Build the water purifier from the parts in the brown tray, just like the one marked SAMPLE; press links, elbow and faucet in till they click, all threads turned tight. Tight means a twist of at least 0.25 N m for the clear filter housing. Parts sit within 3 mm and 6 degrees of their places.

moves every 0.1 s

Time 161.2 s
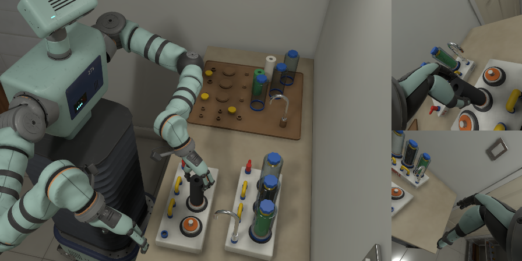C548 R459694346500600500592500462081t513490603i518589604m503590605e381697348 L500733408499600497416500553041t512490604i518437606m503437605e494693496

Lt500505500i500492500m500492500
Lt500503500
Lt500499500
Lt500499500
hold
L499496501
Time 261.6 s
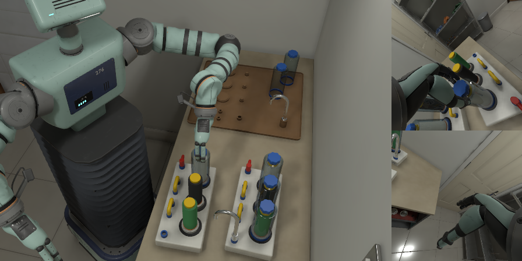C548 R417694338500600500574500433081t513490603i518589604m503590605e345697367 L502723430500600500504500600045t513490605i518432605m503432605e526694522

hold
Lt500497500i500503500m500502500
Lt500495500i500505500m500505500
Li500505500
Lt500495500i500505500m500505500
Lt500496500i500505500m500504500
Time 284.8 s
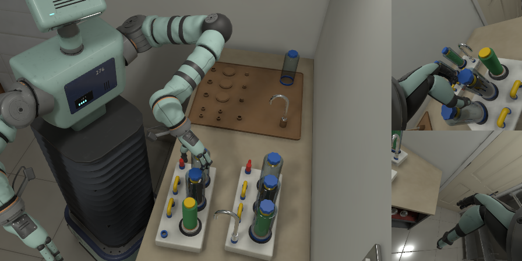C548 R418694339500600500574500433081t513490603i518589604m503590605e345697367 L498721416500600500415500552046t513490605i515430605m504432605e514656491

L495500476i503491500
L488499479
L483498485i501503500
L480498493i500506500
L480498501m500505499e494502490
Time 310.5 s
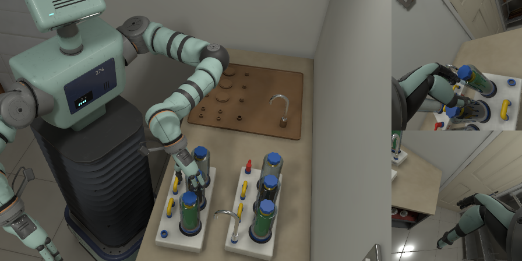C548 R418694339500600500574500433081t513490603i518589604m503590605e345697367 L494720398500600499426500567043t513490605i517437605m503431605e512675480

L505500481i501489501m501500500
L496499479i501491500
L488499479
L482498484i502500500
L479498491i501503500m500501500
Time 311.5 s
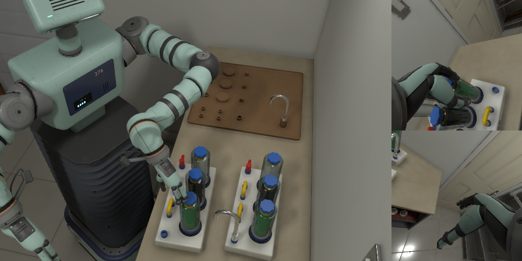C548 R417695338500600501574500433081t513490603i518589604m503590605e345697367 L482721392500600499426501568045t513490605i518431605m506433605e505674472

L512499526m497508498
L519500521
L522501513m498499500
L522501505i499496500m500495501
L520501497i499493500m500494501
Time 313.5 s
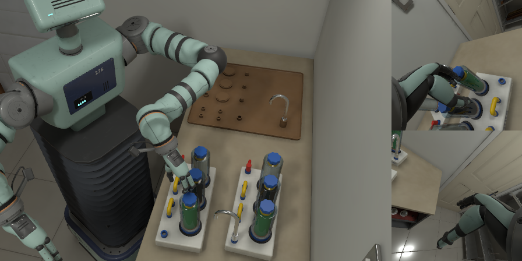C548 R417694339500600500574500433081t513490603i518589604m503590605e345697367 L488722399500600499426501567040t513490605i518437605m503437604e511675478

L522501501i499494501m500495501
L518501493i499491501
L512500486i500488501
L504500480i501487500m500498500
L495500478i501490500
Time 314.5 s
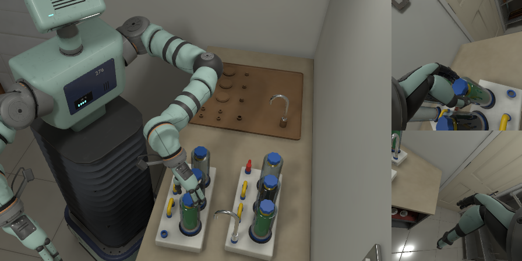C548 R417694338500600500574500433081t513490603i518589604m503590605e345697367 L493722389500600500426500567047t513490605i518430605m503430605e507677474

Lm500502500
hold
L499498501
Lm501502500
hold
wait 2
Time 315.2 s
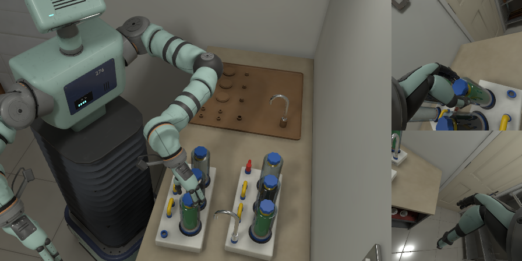C548 R418694338500600500574500433081t513490603i518589604m503590605e345697367 L493722389500600500426500567046t513490605i518431605m504431605e507677474

L502500499m500502500
L504501497t500497500i500503500m500501500
Lt500495500i500505500m500499500
L501499501i500505500
Lt500496500i500505500
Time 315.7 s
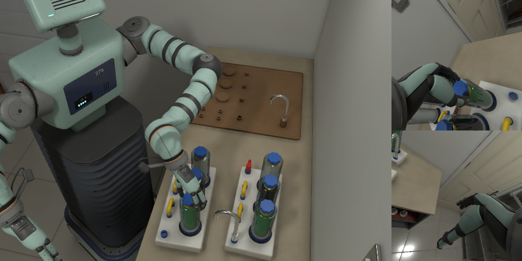C548 R417694338500600500574500433081t513490603i518589604m503590605e345697367 L494723388500600500426500567040t513486605i518435605m504431605e507678473

Lt499501500i500505500
Li500502500
Lt500493499i499505499m500503500
Lt500491499
L500499502500501500500t500490498i500505499m500504499
L500499502500505500500t500489498i500507499m500503499
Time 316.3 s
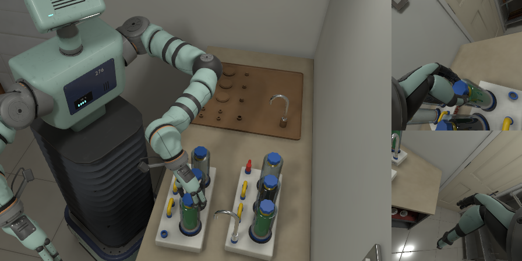C548 R417694338500600500574500433081t513490603i518589604m503590605e345697367 L494723388500600500426500567036t513485604i518438605m504433605e507678473

L500498501500509500500t500489498i500508499m500504499
L501498501500512500500t500488498i500509498
L500499502500514500500t500487498i500510498m500502500
L500498502500515500500t500485497m500502500
L500498501500516500500t501483497i499511498m500503500
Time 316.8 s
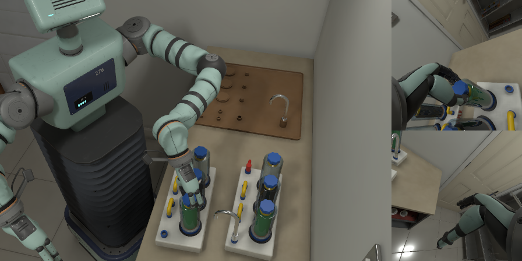C548 R417694338500600500574500433081t513490603i518589604m503590605e345697367 L494723388500600500446500584033t513484604i518439605m504437605e510681477

L500498501500516500500t501482496i499512497
L500499502500515500500
L501499502500513500500t500480495i500513497m500503499
L501499501500511501500
L501499501500511501500t500478495i500515497m500504499
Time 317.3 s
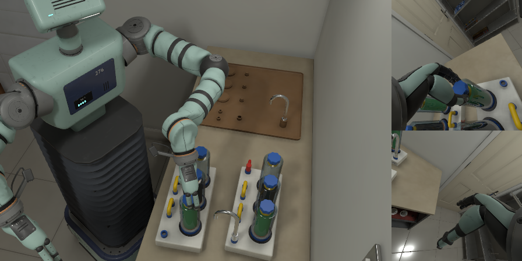C548 R417694338500600500574500433081t513490603i518589604m503590605e345697367 L494723388500600500469500595033t513484604i518439605m504438605e513684480

L501499502500511500500t500477494i499515496
L501500502500513500500t500476493i499516496m500504499
L502500501500516500500t500475493i499517495m500505499
L503500502500517500500t501474492
L503501502500516500500
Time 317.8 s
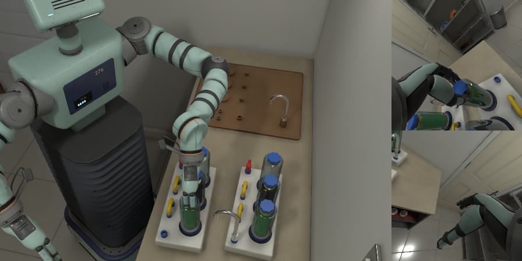C548 R417694338500600500574500433081t513490603i518589604m503590605e345697367 L494723388500600500496500600032t514484605i518439605m504438605e514687482

L503501501500514500500t501472491i499519494m500506498
L503502501500511500500
L503502501500506500500t500470490i499520494m500507498
hold
Lt499469489i499522493
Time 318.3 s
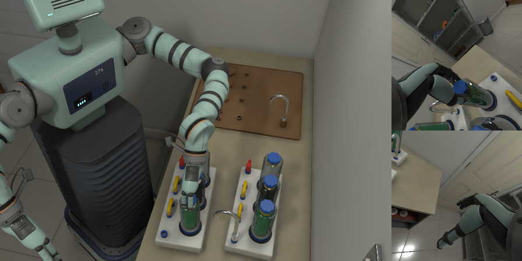C548 R417694338500600500574500433081t513490603i518589604m503590605e345697367 L494723389500600499510501600032t515483605i519439605m504438604e514689483

Lt499468488m500507498
Lt499467488m500508498
L502501501500504500500t500466487i497523492
L502501501500508500500
L502501500500511500500t501464486i498525491m500509497
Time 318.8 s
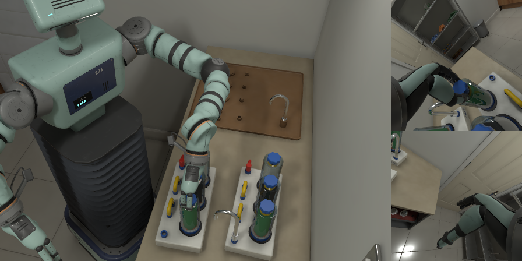C548 R417694338500600500574500433081t513490603i518589604m503590605e345697367 L494723389500600500518501598031t515483605i517439605m504438605e514690483

L501501500500513499500
L501501501500514500500t500462484i499526490m500509497
L501501501500515500500
L501501500500513499500t501461483i499527490m500510497
L501501500500510500500t501460482i501528489
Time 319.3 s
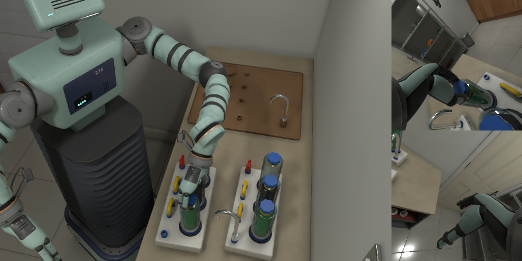C548 R417694338500600500574500433081t513490603i518589604m503590605e345697367 L493723389500600500542500591031t514483605i516439605m503439604e512692481

L501501500500510500500
L501501500500511500500t501458480i499528488m501511496
L501501500500513500500
L501501500500516500500t503457479i495527489m500512496
L502501499500517500500
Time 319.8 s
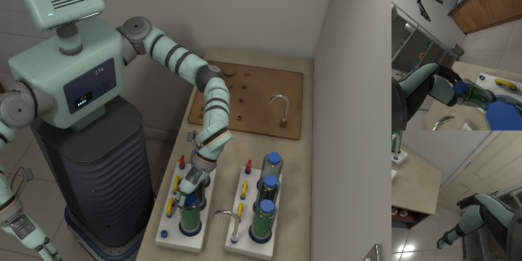C548 R417694339500600500574500433081t513490603i518589604m503590605e345697367 L494723389500600500563500578031t513483605i521441605m504438604e510693477

L502501499500516500500
L502501499500514500500
L502501498500511500500
L502501498500507500500i495528488
hold
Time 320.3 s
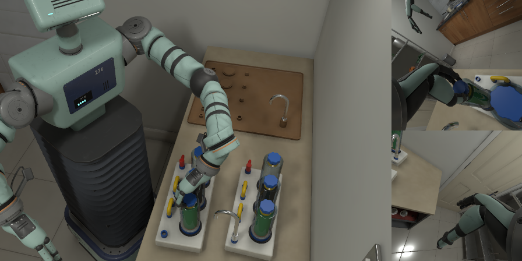C548 R417694339500600500574500433081t513490603i518589604m503590605e345697367 L494723389500600500577500563031t514483605i519440605m504438604e505692472

hold
hold
L501500500500494500500t499476493i501516496m501506498
L500499501500489500500t499500500i501500500m501500500
L500498501500492500500t499501500i501499500m500499500
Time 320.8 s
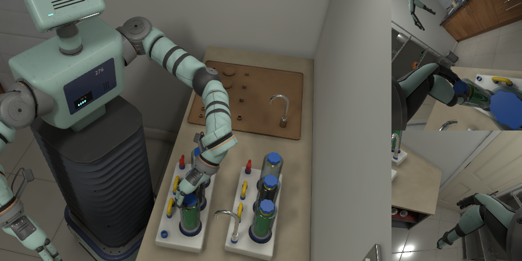C548 R418695338500600500574500433081t513490603i518589604m503590605e345697367 L494723389500600500571500570034t515485605i517438605m504438604e507692474

Lt499501500i499498500m500498500
L499498501500499500500t499501500i499498500m500498500
L499498502500497500500t499501499i500498500m500497500
L499498502500486500500t499508499i500493500m500492500
L499499501500473500500t498507499i501495500m500494500
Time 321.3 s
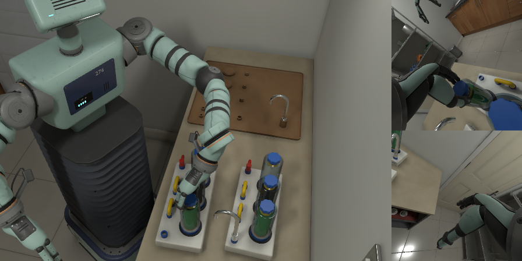C548 R417694338500600500574500433081t513490603i518589604m503590605e345697367 L494723388500600500563500577042t514488604i517434605m504433605e509693477

L500498501500462500500t499503500m500497501
L500498502499455500500m500501501
L499498501499452500500t499498500
L499499500500451501500
L500498500500450500500
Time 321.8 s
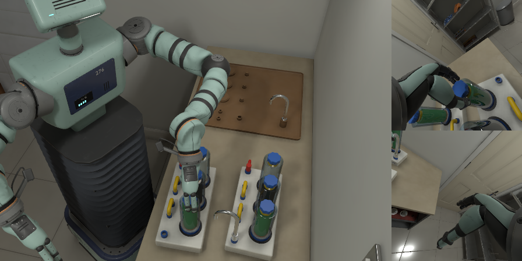C548 R417694338500600500574500433081t513490603i518589604m503590605e345697367 L494723388500600501485499599047t513491604i518431605m504431605e514685482

L500498500499452500500
L500498501499458500500
L501498502500466500500t500499501
L501498502500481500500
Lt500499500
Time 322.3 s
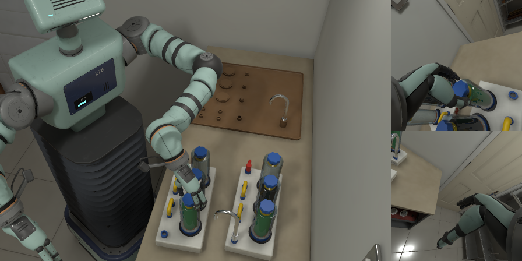C548 R417695338500600500574500433081t513490603i518589604m503590605e345697367 L494723388500600500427500568046t513491605i518431605m504431605e507677474

L500499502500499500500
Lt500498500i500503500m500503500
Lt500495500i500505500m500505500
L499498501i500505500m500505500
Lt500495500i500505500m500501500
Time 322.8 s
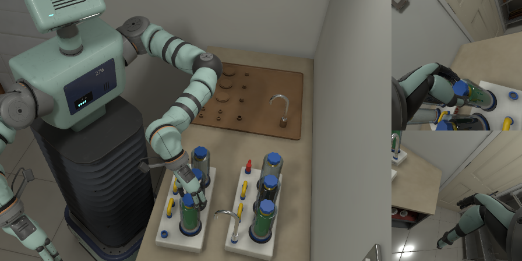C548 R417694338500600500574500433081t513490603i518589604m503590605e345697367 L494723388500600500426500567038t513486605i518436605m504436606e507677473

Lt500501500i500505500
Li500505500
Lt501492499i500505499m500504499
Lt502477495i500514497m500509498
Lt502476494i499514496
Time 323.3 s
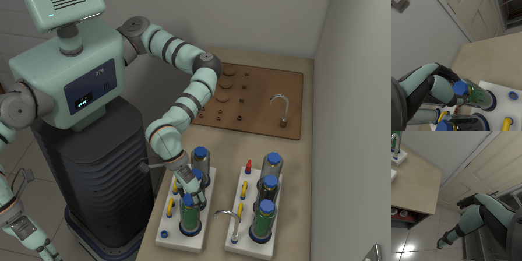C548 R417694338500600500574500433081t513490603i518589604m503590605e345697367 L494723388500600500426500567033t513484604i518439605m504438605e507677473

L500498502500504500500t502477494i499515496m500507498
L500498502500508500500t502473492i499518495m500508498
L500498502500511500500t502469489i500521493m500510497
L500498502500514500500
L500498502500515500500
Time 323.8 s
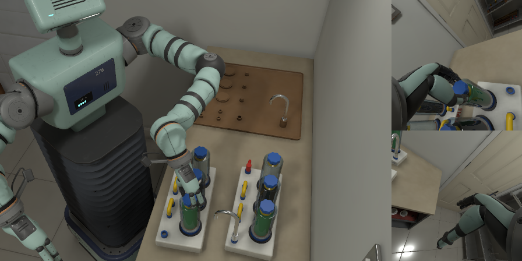C548 R417694338500600500574500433081t513490603i518589604m503590605e345697367 L494723388500600500438500578031t513483604i519440605m503438605e509679476

L500498502500514500500t503466487i498523492m501511497
L500498502499512500500t503462484i498526490m501513496
L500498502499510500500t504459480i498528488m501514495
L500499502500510500500
L501499502500511500500t503459480
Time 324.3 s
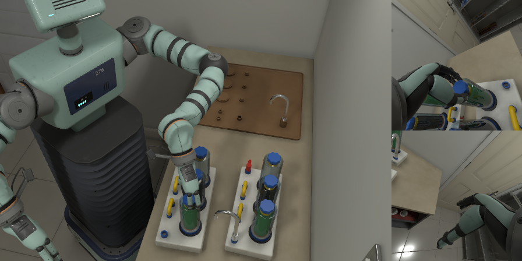C548 R417694338500600500574500433081t513490603i518589604m503590605e345697367 L494723388501600500457501590030t515483604i522441605m504438605e512682479

L501499501500514501500i495527489
L501500501500516500500
L501500502500516500500
L502500502500516500500
L502501502500515500500
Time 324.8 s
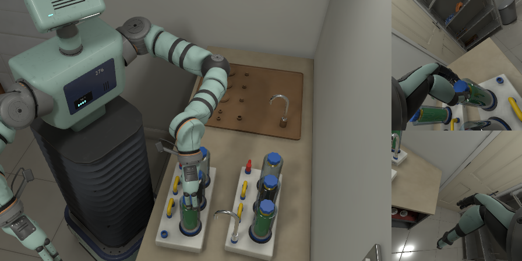C548 R417694338500600500574500433081t513490603i518589604m503590605e345697367 L494723388500600500484500599030t519482604i517439605m503440605e514685482

L502501502500512500500t496460481i500529488
L501501502500507500500
hold
Lt492460481
hold
L502501502500501500500
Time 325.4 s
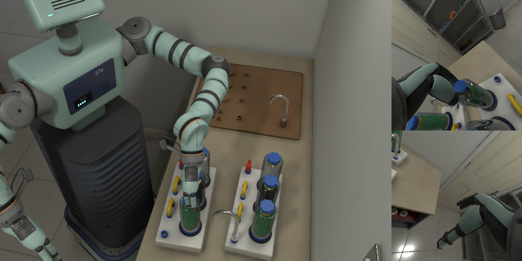C548 R417694338500600500574500433081t513490603i518589604m503590605e345697367 L494723388500600500495501600029t521482604i512439605m502441604e514687483

L501501502500503500500t490460481i505530488
L500501502500506500500
L500501502500507500500t489460480
L499501502500508500500
L500501502500509500500t488460480i503530487
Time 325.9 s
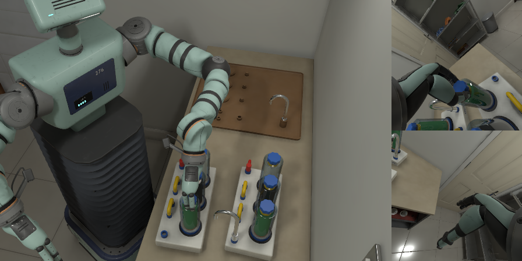C548 R417694338500600500574500433081t513490603i518589604m503590605e345697367 L494723388500600499505501600029t520482604i514439605m502440604e514688483

L500501502500510500500
L500501502501512500500
L500501502501515500500i500529488
L500501502500516500500
L500501502500516500500
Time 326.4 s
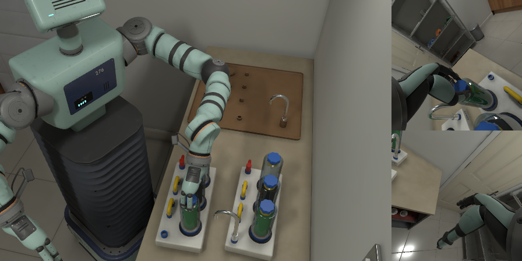C548 R417694338500600500574500433081t513490603i518589604m503590605e345697367 L494724388500600499526501597028t523481604i520440605m502441604e514690482

L500501502500515500500t486460480i497527489
L500501502500513500500
Li494521492m503512495
L503501500500504500500i491508497m503516494
hold
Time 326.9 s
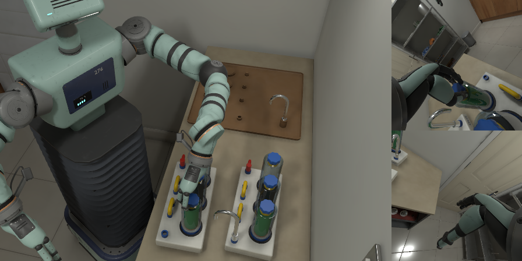C548 R417694339500600500574500433081t513490603i518589604m503590605e345697367 L493723389500600499538501592022t516478603i521449603m504438605e513691481

Lt491465482i496511495m501517494
L504502498501502499500i497514494
L503502499501504499500
L503502499500506500500
L504502498500508500500
